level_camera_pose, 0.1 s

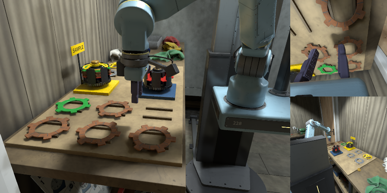R -25 217 482, -2 100 0, -17 0 -99, 43. Base. Camera 343, 0 41 91, 100 0 0
R494554370498600500483500401043 B500500500

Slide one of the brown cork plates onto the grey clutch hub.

R487563367495600501483500402029
